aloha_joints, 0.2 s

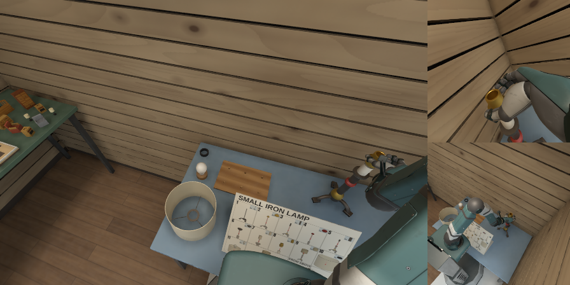R joints 27 29 131 -50 73, 584 -230 1105, 87 20 -44, 22 -98 0, 53, tips 15 13 124, 24 81 126, 6 81 125. Torso joints 742. Base. Camera 12 197 1693, 60 20 -78, 32 -95 0
[0.478, 0.514, 2.293, -0.876, 1.280, 0.55, 0.015, 0.013, 0.124, 0.024, 0.081, 0.126, 0.006, 0.081, 0.125, 0.742, 0.000, 0.000, 0.000]

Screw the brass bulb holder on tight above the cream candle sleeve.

[0.477, 0.475, 2.274, -0.774, 1.098, 0.79, 0.015, 0.002, 0.124, 0.024, 0.092, 0.126, 0.006, 0.092, 0.125, 0.742, 0.000, 0.000, 0.000]
